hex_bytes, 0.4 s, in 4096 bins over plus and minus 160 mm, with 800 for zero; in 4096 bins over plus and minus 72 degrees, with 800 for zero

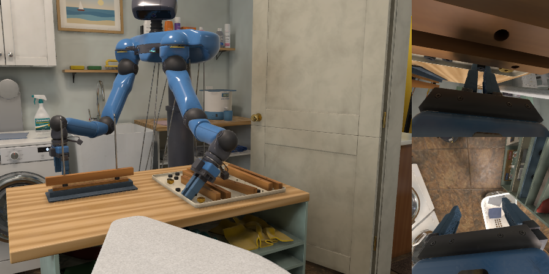R -663 429 1671, 0 100 0, 62 0 -79, 94. L -59 382 1186, -59 74 -32, 48 0 -88, 17. Base. Camera 1245, 0 16 99, 100 0 0

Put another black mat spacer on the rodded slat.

8008008008008008000007027FC6F9800800800FFA800800800
